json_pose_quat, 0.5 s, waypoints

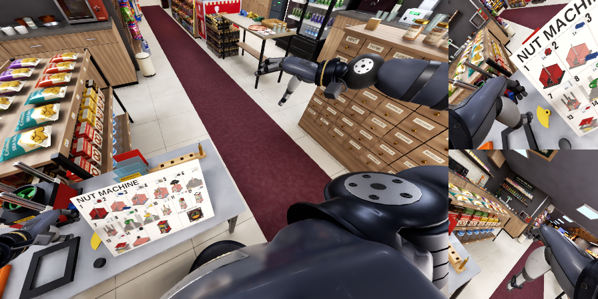R 459 -371 476, 52 24 -82, 75 34 57, 96, tips 15 -15 122, 21 108 123, 4 108 124, -13 109 121, -28 107 101. L 438 381 177, 0 0 -100, -99 13 0, 36, tips 15 -21 124, 23 -73 125, 6 -73 125, -10 -40 66, -21 -39 60. Base. Head -27 52. Camera 117 -33 736, 55 -28 -79, -45 -89 0
{"right": {"position": [0.459, -0.371, 0.476], "rotation": [0.159, 0.515, 0.803, 0.253], "gripper": 0.096, "thumb": [0.015, -0.015, 0.122], "index": [0.021, 0.108, 0.123], "middle": [0.004, 0.108, 0.124], "ring": [-0.013, 0.109, 0.121], "little": [-0.028, 0.107, 0.101]}, "left": {"position": [0.438, 0.381, 0.177], "rotation": [0.001, 0.660, -0.751, -0.002], "gripper": 0.036, "thumb": [0.015, -0.021, 0.124], "index": [0.023, -0.073, 0.125], "middle": [0.006, -0.073, 0.125], "ring": [-0.010, -0.040, 0.066], "little": [-0.021, -0.039, 0.060]}, "base": [0.000, 0.000, 0.000], "head": [-0.465, 0.909]}

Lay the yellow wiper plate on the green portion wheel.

{"right": {"ring": [-0.012, 0.109, 0.121]}, "left": {"position": [0.437, 0.379, 0.019], "rotation": [0.002, 0.655, -0.755, -0.002], "gripper": 0.037, "middle": [0.006, -0.072, 0.125], "ring": [-0.010, -0.041, 0.066]}}
